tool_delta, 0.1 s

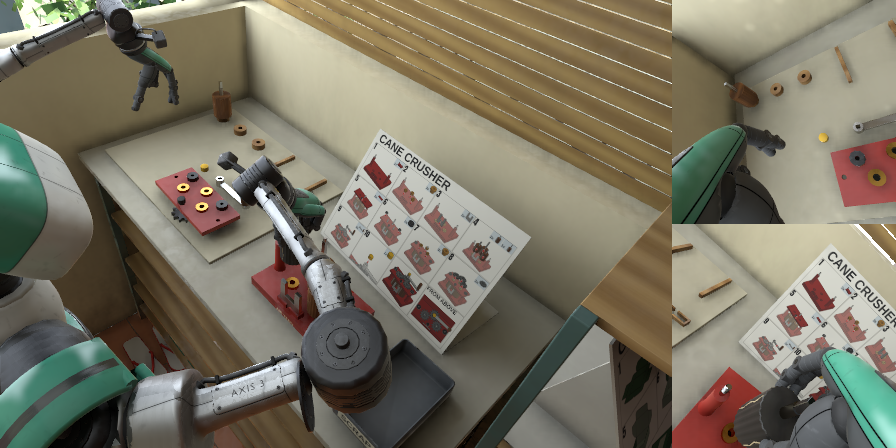R -21 663 673, -1 100 0, 67 0 74, 48, tips 15 14 125, 24 77 126, 6 78 125, -10 41 58, -21 39 53. L -372 598 1014, -13 96 -24, -46 -27 -84, 96, tips 15 12 123, 24 -105 124, 7 -106 125, -10 -40 66, -21 -39 59. Base. Camera 846, 6 68 73, 100 -9 0

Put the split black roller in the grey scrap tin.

R500500473500500500485t502527495i498485498m500487497r500500499l500500500 L500500500500500500499t499500500i500500500m500500500r500500500l500500501 B500500500
